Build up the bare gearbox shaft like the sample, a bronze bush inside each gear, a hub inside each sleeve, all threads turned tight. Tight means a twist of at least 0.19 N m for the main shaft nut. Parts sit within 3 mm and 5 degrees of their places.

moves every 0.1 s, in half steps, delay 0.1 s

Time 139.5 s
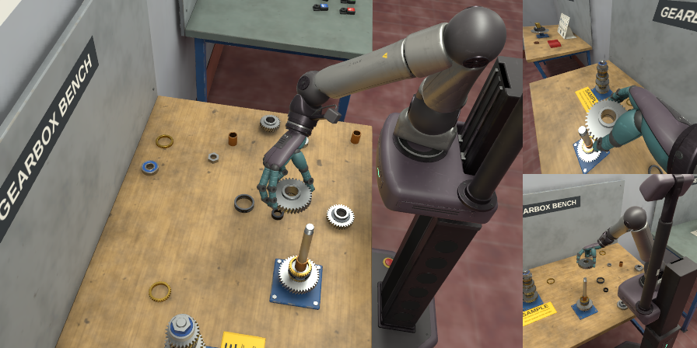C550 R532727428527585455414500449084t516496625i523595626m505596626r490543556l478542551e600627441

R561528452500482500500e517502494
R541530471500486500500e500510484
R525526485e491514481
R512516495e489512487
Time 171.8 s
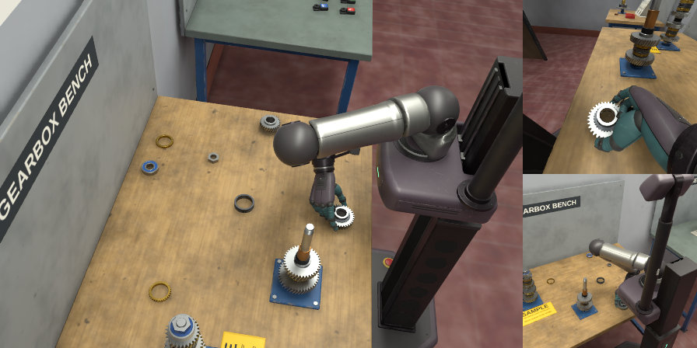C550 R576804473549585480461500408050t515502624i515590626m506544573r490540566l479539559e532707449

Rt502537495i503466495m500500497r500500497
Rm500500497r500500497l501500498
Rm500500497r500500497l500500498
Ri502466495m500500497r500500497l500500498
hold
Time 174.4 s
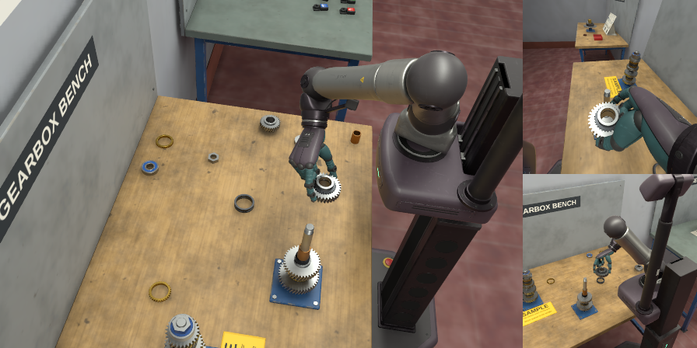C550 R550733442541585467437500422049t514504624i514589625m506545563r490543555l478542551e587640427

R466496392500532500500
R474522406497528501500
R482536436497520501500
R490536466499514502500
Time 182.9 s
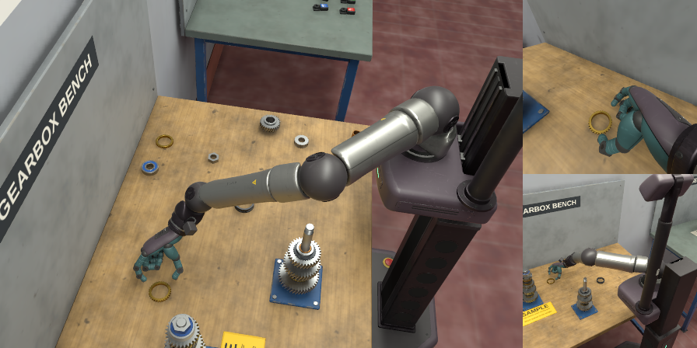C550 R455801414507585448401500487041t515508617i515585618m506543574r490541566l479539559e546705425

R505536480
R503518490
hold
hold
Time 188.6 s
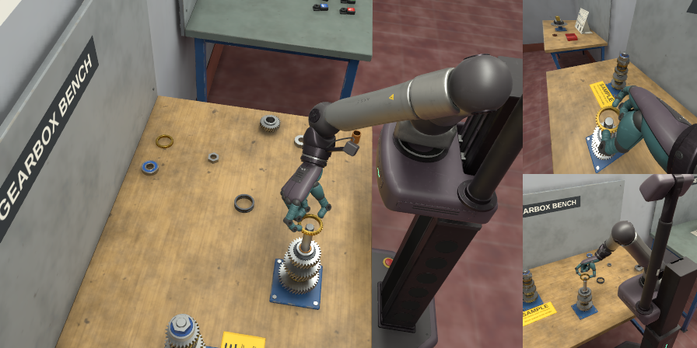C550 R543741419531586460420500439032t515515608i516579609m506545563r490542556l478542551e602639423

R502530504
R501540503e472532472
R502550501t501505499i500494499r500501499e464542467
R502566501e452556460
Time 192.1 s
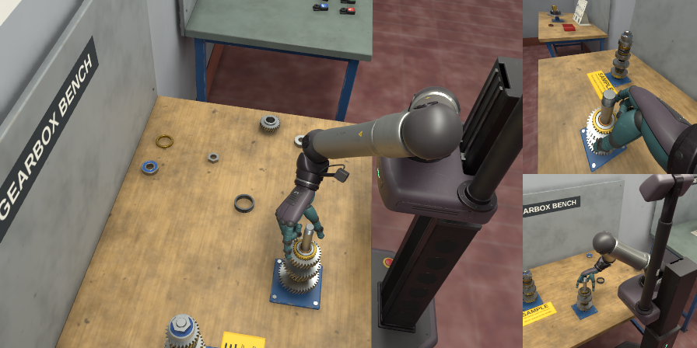C550 R542761421530587461420500440057t515498625i515595626m506544574r490540566l479539560e585656413

R493474575498506499500t500502500i500498500e460492525
R503500604498510499500t500508500i500494500m500500498r500501498l500500498e424516530
R509518626498510499500t500508501i500493501m500500497r500500497l501500497e391536538
R513530638498510499500t500498500i500501500m500501500r500500501l500499500e370552551
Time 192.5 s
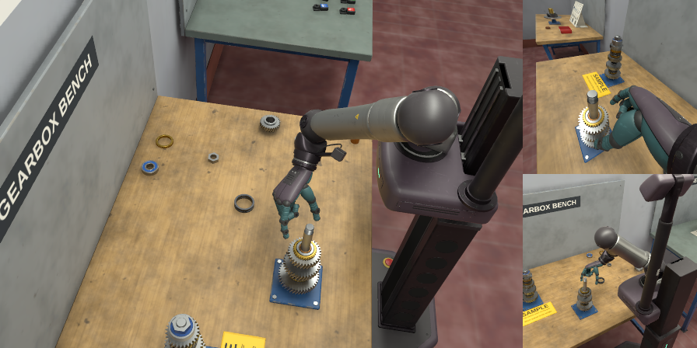C550 R540756432529587460419500442051t516501625i515591626m506543574r490540565l479540559e580653418

R515536644498510499500t500496499i500506499m500500502l500500502e358564567
R517542645497512498500r500500502l500500502e353576583
R517544645498512499500
R517546645498514499500e372566629
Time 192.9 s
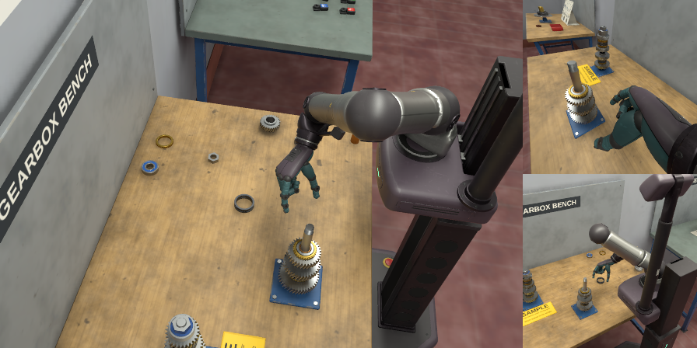C550 R541761454527586457415500447053t516500625i515593625m506543574r490540566l479539559e558662427

R515546644498514499500e388552650
R510546643497518498500e406536674
R505546645495524497500e424532678
R499544646495528497500
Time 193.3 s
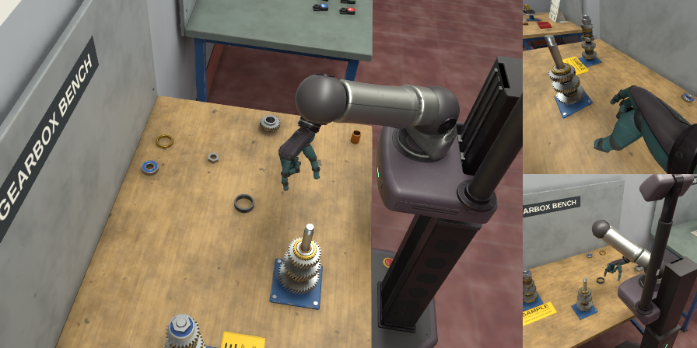C550 R543768477524585454411500454054t515500624i515594625m506543574r490540566l479539559e539672450

R497540647497530498500
R501536647497528498500e479532664
R508534647498522499500e492530658
R516534646497518501500e503536655
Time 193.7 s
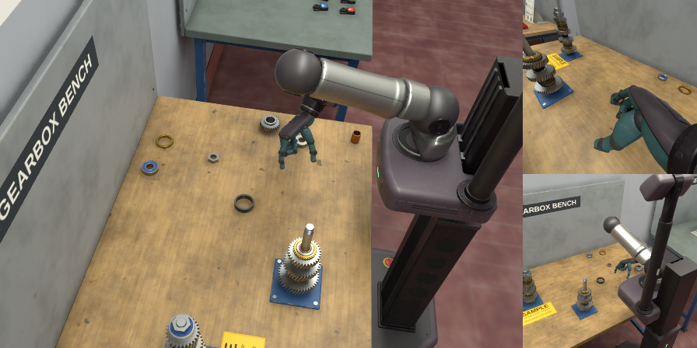C550 R543775500518584448405500468054t515500624i515594625m506543574r490540566l479539559e531678478

R520536647498514499500e515538648
R521538645498512499500e527532646
R522538643500512500500
R523540642500512500500
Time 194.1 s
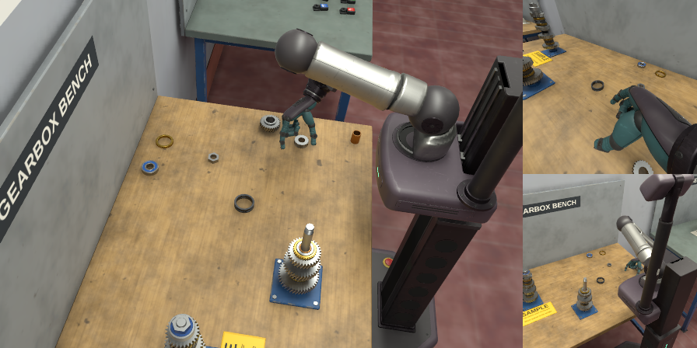C550 R545781523513583445403500477054t515500624i515594625m506543574r490540566l479539559e533684503

R525544638500512500500
R524546628500510500500
R523546611499510502500
R519542578499508502500
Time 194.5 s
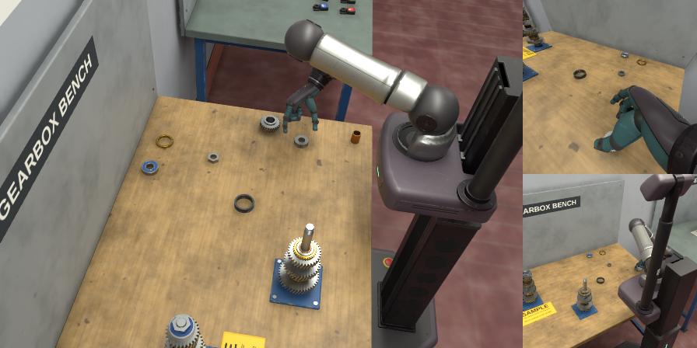C550 R548788546510582444401501483054t515500624i515594625m506543574r490540566l479539559e540692523

R515536546
R508524518500504500500
hold
hold
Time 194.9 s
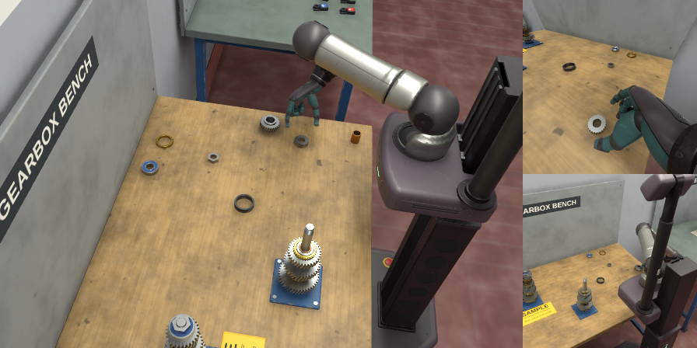C550 R551795556508582443401500487054t515500624i515594625m506543574r490540566l479539559e545699532

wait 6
R501500498
hold
hold
R502510492t500505500i500494500
R503520483
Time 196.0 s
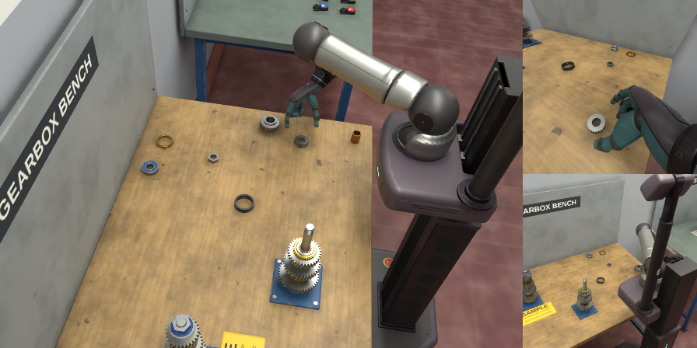C550 R551795557507582443401500487054t515500624i515594625m506543574r490540566l479539559e545699532

R504532474t500505500i500494500
R504540470t500505500i500494500
R507542469i500494500e492530490
R506538471t500504500i500494500
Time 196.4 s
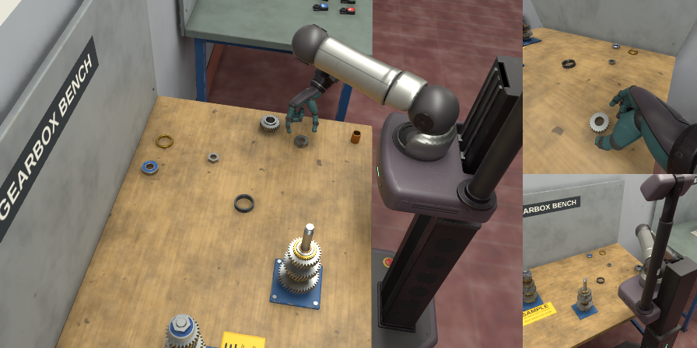C550 R551799554507582443401500487044t516506624i515586625m506543574r490540566l479539559e544701532

R504528477t500504500i500495500
R503520483i500495500
R503512490t500504500i500495500
Rt500504500i500495500
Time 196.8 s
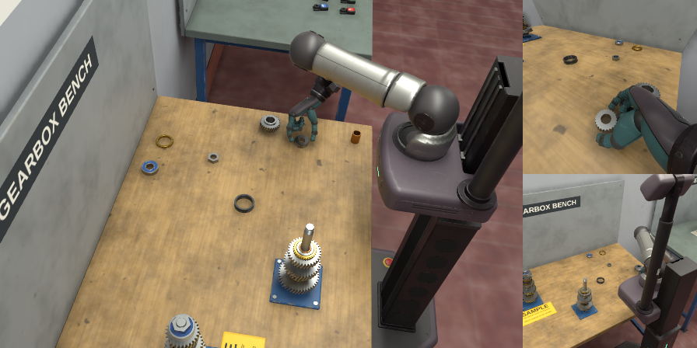C550 R551805550507582443401500487036t515510624i515579625m506543574r490540566l479539559e543705530

Rt500504500i500495500
Rt500504500i499500500
Rt500504500i500501500
Rt500504500
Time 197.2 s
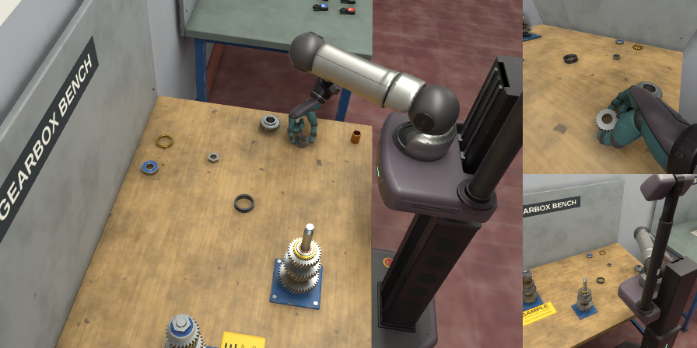C550 R552806549507582443401500487029t515515624i515575625m506543574r490540566l479539559e543706530

Rt499505500
Rt500503500i500496500
Rt500508499i501490499m500500497r500501498l500500498
Rt501513497i501485497r500500497
Rm500500497r500500497l501500497
Rt501515497i502485497m500500497r500500497
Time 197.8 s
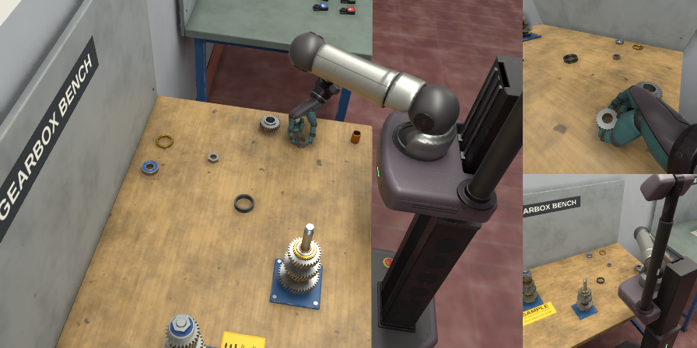C550 R552806549507582443401500487025t515519624i515574625m506543572r490540564l479539558e543706530

R501490498m500500497r500500497l501501498
R501476498m500500497r500500497l501500498
R500458488502498501500m500500497r500500497l500500498
R501446468502496501500
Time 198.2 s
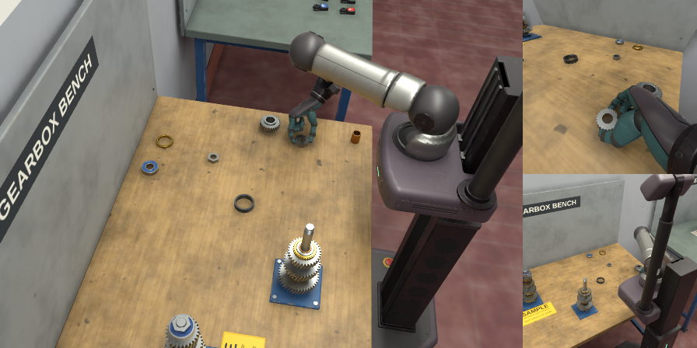C550 R552805549507582443401500487025t515519624i516574625m506544568r490540561l479540555e543705530

R499434439500494500500m500500497r500501497l500500498
R499426411500492500500
R497422391500492500500
R499420381500492500500m500501498r499501499l500501499e467422403
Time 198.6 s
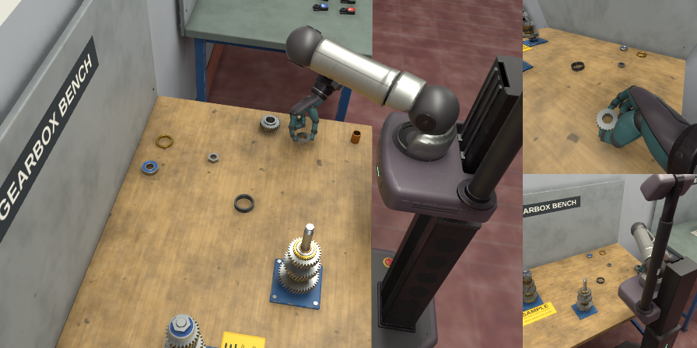C550 R551796542509582443401500485025t515519624i516574625m506544565r491541558l479540553e539696524

R497422375498492499500e472424398
R498422373498492499500e480424393
R498424371498490499500t503515497i501486497m500501499r500501499l500501499e488420386
R499426372500490500500e500416386
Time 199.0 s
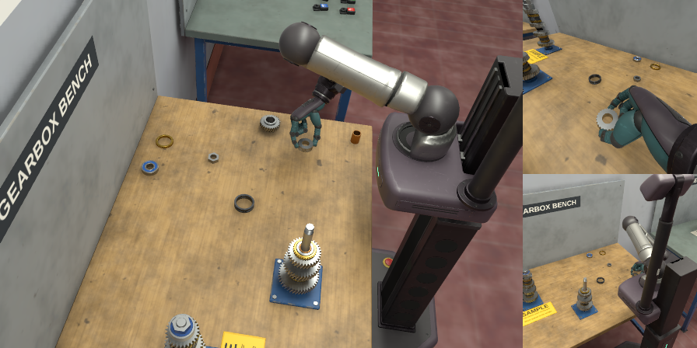C550 R551783522511582444402500481026t515519624i516574625m506545563r490542557l479540552e534684507

R499426372499490502500e509414382
R498426373497492501500e520410379
R498424373497490501500e535408374
R497424372498490499500
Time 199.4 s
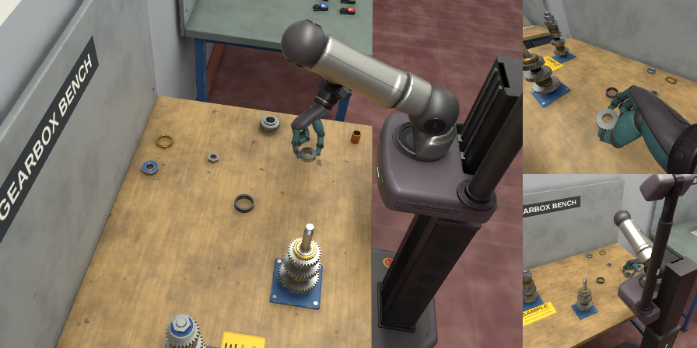C550 R550771502514582445403500476026t516519624i515574625m506545563r490542556l478541551e535670488

R498422373498488499500
R497420375498488499500
R496418377498486499500e616390378
R493414382500484500500t500515498r500501500e641390388
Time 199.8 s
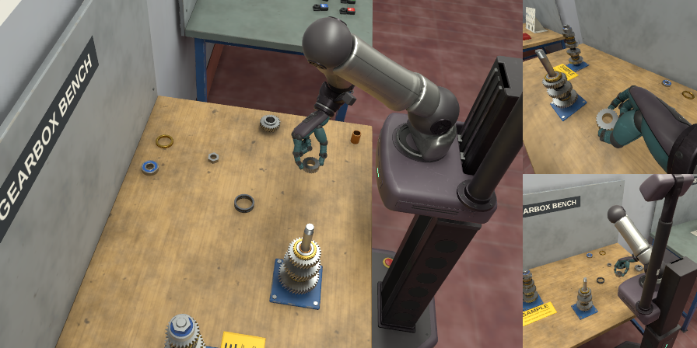C550 R549759481518582446405500470026t516519624i515574625m506545562r490542556l478541551e545653467

R490412383499480502500e660394407
R485412384499474502500e671404434
R484420379497472501500e664420458
R482434373498474499500e648438474
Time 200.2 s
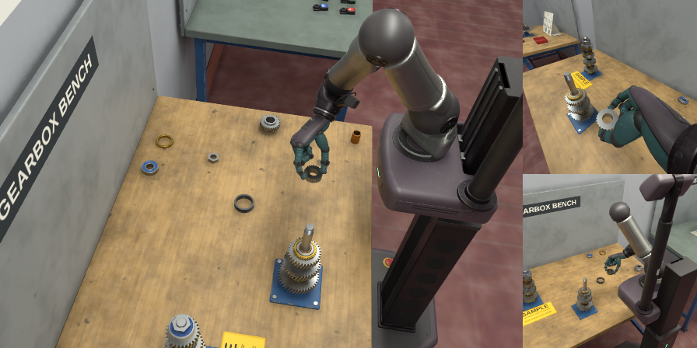C550 R548745462523582448408500460026t515519624i515574625m506545562r490543556l478541551e569636451

R485450365498478499500e624456483
R485462361499480502500e600472487
R487474365499482502500e574484486
R489484373499484502500e550496478
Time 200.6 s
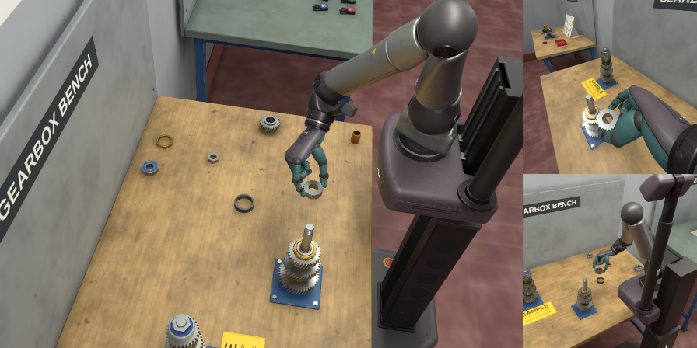C550 R545736441531582451415501448026t515519624i515574625m506545562r490543556l478541551e591627447

R492498395499488502500
R494510427499490502500
R497514459
hold
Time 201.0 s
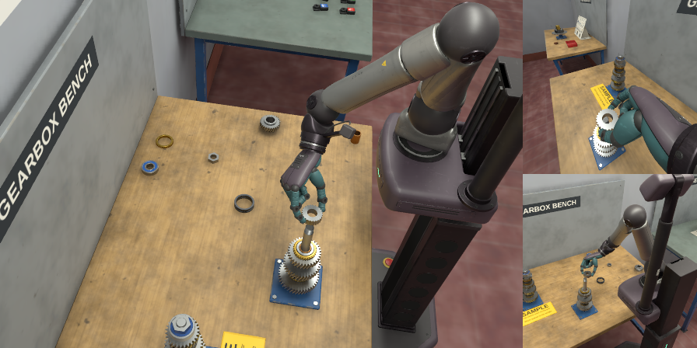C550 R543735422534582454419500441026t515519624i515574625m506545562r490543556l478541551e597627443

hold
hold
hold
hold
hold
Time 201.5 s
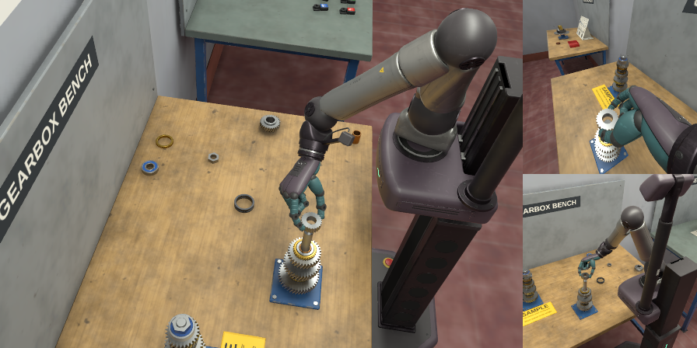C550 R543737420534582454420500440026t515519624i515574625m506545562r490543556l478541551e596628441

R502498504
R501498505
Rt502515497
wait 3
R503506499503498499500
R503514499504498498500
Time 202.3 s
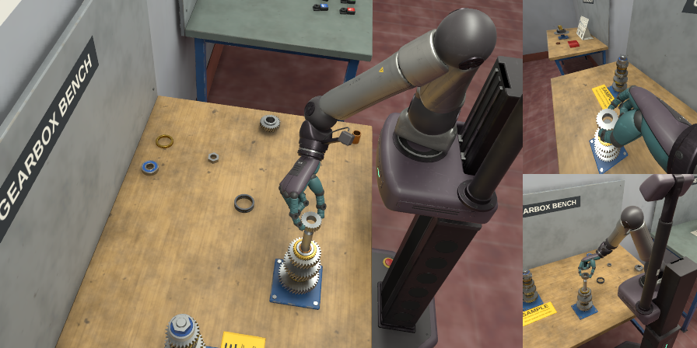C550 R543737420534582454420500440026t515519624i515574625m506545562r490543556l478541551e596628441

R501522498
R502526501503500499500
R502532501
R503540502
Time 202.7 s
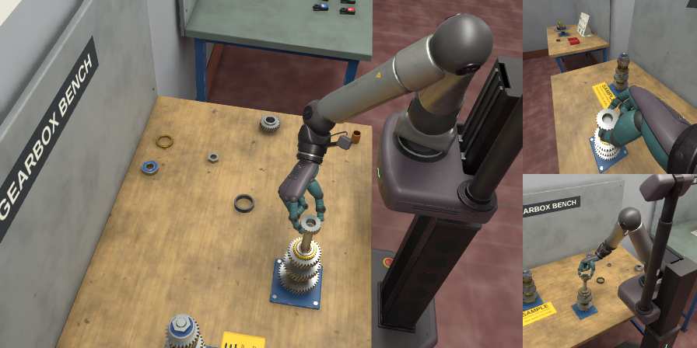C550 R543740420536582456421502439026t515519624i515574625m506545562r490543556l478541551e594630438

R502554501
R502566501e446556450
R501578503
R502580501
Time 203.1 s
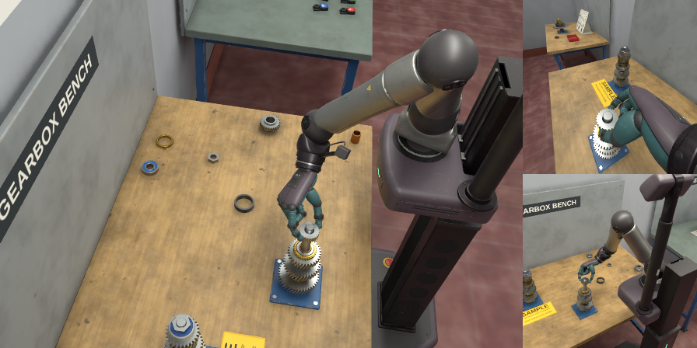C550 R543748420535583456421502439026t515519624i515574625m506545562r490543556l478541551e587636433

R503568502
R502550504
R502528504
hold
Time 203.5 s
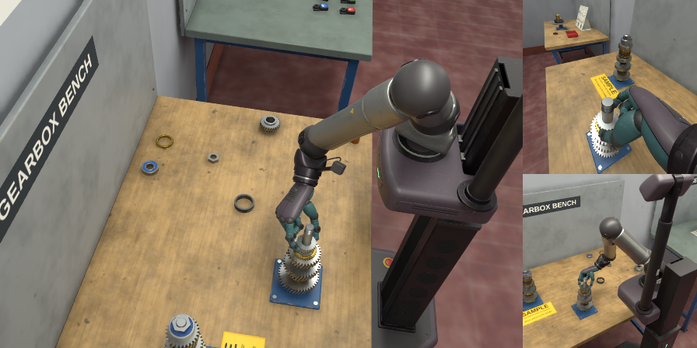C550 R543760420535583456421502439026t515519624i515574625m506545562r490543556l478541551e578646426

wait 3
R502502501t502512498i501489498
R501500503t500504500i500496500
R494484510t500499500i500501500
R488464521t499497500i500503500e513478517
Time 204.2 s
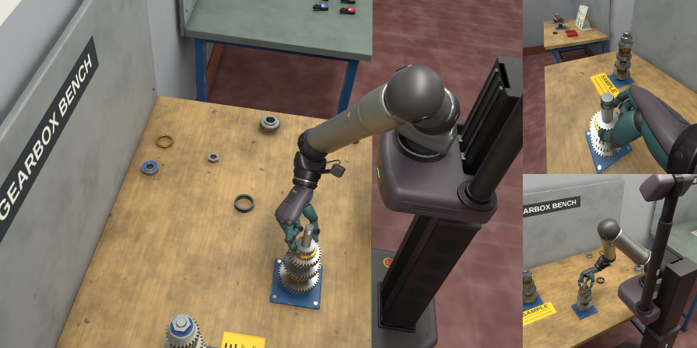C550 R543761420535583456421501439027t516518624i515574625m506545562r490543556l478541551e576647426

R477444531t500495500i500505500e519464527
R472436539t500483499i500517500m500499505r500498503l500500503e517462534
R465452551500498500500t500481500i500519500m500498507r500497504l500499503e491480532
R456476567500496500500t500486500m500498507r500498506l501498506e457506526
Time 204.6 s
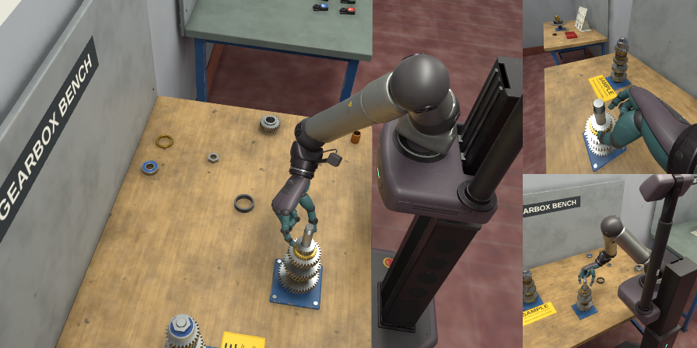C550 R539754424535583456421501439037t516511625i515582626m506545563r490543557l478541552e579643429

R445508586500494500500m500500506e417538523
R435532598498492499500m500500505l500500503e389562527
R431548608498492499500r500500502l500500502e375578538
R431556613498490499500r500500502l500500502e376586548
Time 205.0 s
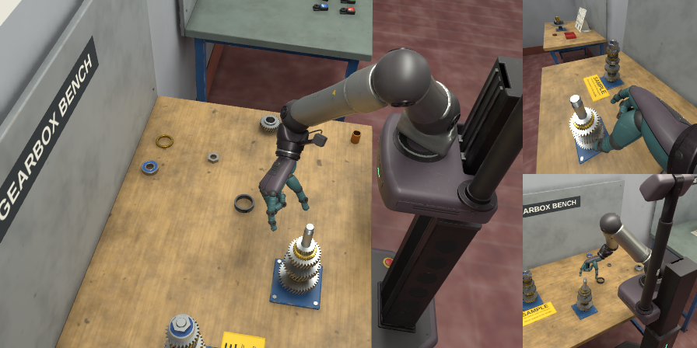C550 R531753435536583457422501437058t515497625i515596625m506544572r490540563l479539557e569646433

R437560614500490500500r500500502e384588559
R442562614499488502500r500500502e391592566
R444566613499484502500
R448572611497480501500
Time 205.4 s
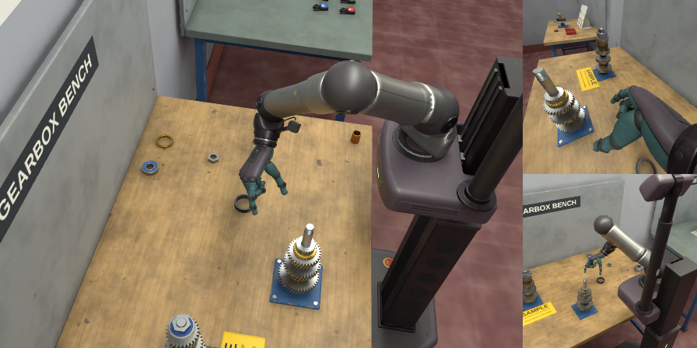C550 R520763454539582459426502433058t515497625i515596625m506543574r490540565l478539559e549660442

R446576607497482501500
R443580604497484501500
R439582599499488502500
R440586593500490500500
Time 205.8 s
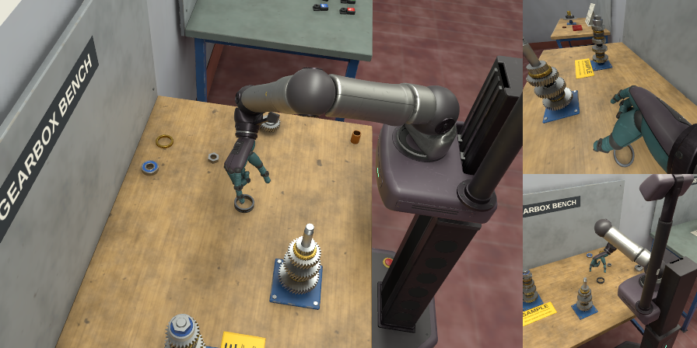C550 R511775471543582462433500426058t515497625i515596625m506543574r490540566l479539559e535676456

R447586582500492500500
R459582566500494500500
R476568544501496503500
R491550523501496503500
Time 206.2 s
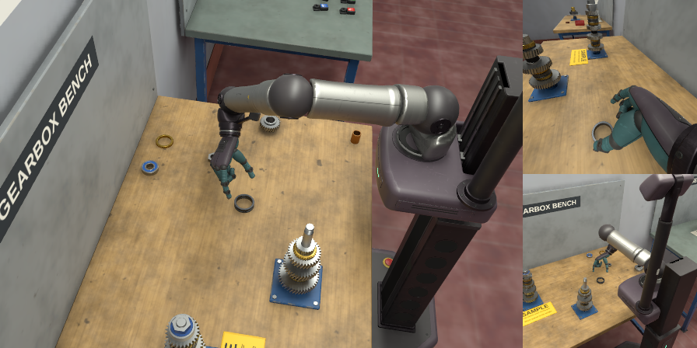C550 R502789485546581464438500422058t515497625i515596625m506543574r490540566l479539559e528692470

R499530509
hold
hold
hold
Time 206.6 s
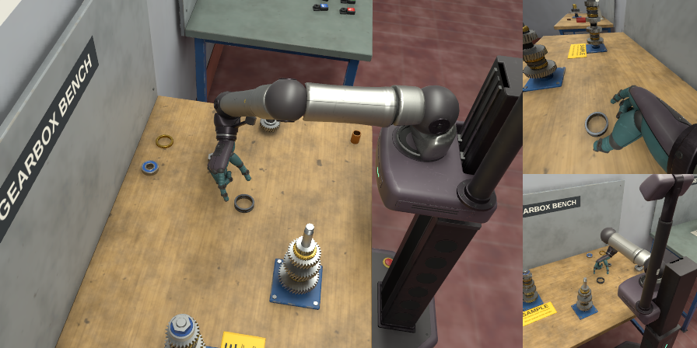C550 R501795488546582465439500421058t515497625i515596625m506543574r490540566l479539559e527698474

hold
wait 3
R515522490t500504500i500494500
R527546481
R536560475t500504500i500494500e500540481
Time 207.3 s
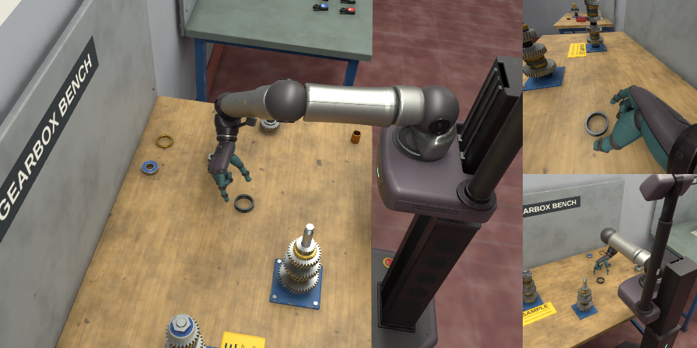C550 R501797487545582465439500421054t516499625i515592625m506543574r490540566l479539559e527698474

R532554477t500504500i500494500e499538486
R523536485t500504500i500494500
Rt500504500i500494500
Rt500504500i500494500
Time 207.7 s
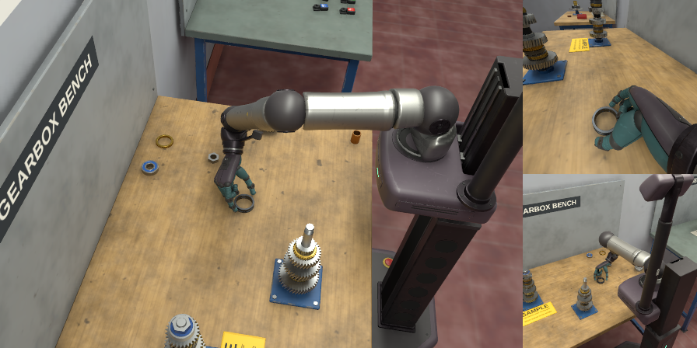C550 R506805484545582465439500421045t516504625i515585625m506543574r490540566l479539559e527703471

Rt500504500i500495500
Ri500495500
Rt500503500i500495500
Rt500504500i499500500
Ri500496500
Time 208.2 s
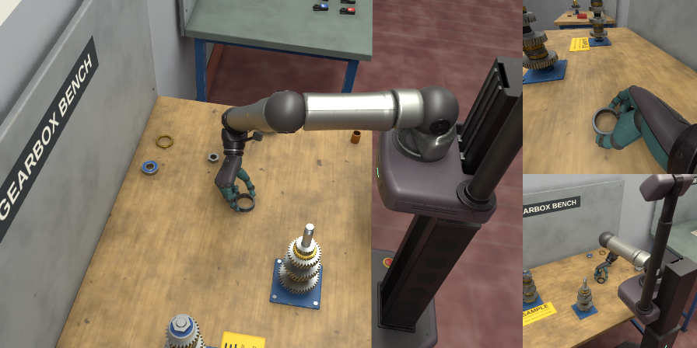C550 R506806484545582465439500421038t516508625i515580625m506543574r490540566l479539559e527704471

Rt500509500i501490499m500500497r500500497l500500498
Rt500513499i502485498l501500497
Rt500514499m500500497r500500497
Rt500516499i501485498m500500497r500500497l501501498
R503492499m500500497r500500497l500500498
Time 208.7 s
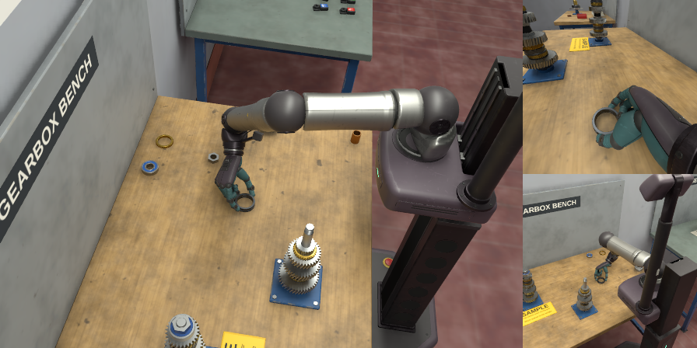C550 R506806484545582465439500421036t515509625i515578625m506543571r490540563l479539557e527704471

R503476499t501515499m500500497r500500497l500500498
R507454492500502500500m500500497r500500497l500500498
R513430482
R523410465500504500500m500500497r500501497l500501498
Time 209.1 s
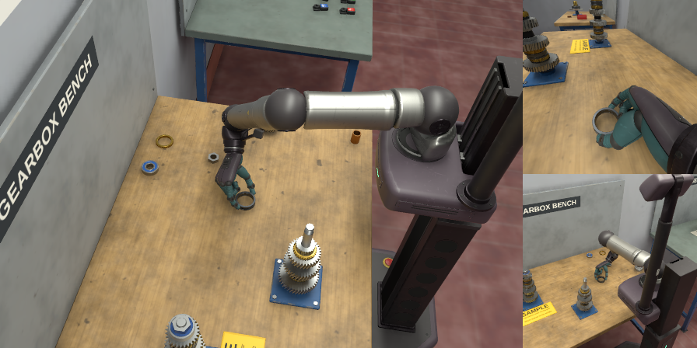C550 R506802483545582465439500421037t515509625i515578625m506543567r490540559l479540554e528701470

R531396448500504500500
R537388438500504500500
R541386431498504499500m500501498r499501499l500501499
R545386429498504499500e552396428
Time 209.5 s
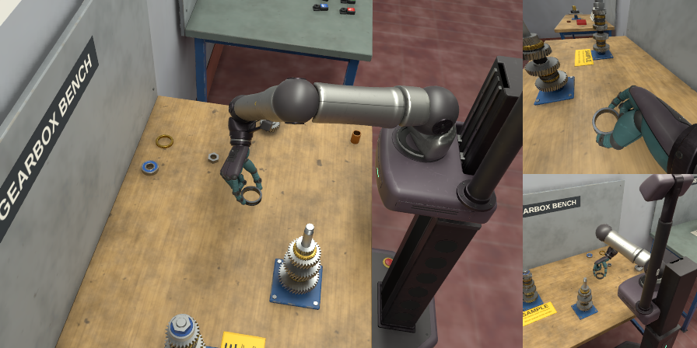C550 R511785475544582464437500423037t515509625i515578625m506543564r490541557l479541552e531687461

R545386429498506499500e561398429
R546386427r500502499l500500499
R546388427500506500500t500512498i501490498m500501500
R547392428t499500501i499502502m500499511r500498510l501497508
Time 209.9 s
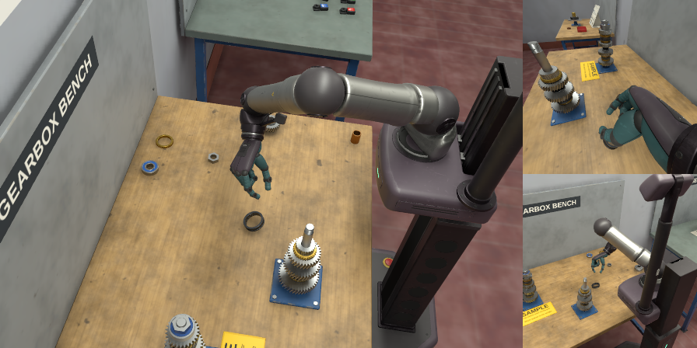C550 R518767463543582463434500425015t516524624i516563623m506544563r490543556l478542551e540670450

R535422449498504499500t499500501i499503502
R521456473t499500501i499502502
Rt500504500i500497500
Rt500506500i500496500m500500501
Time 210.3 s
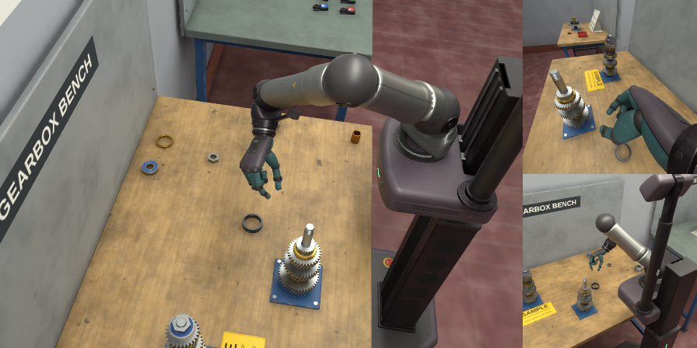C550 R523755455542582461433500426012t515526624i515564625m506543573r490540566l479539559e552656443

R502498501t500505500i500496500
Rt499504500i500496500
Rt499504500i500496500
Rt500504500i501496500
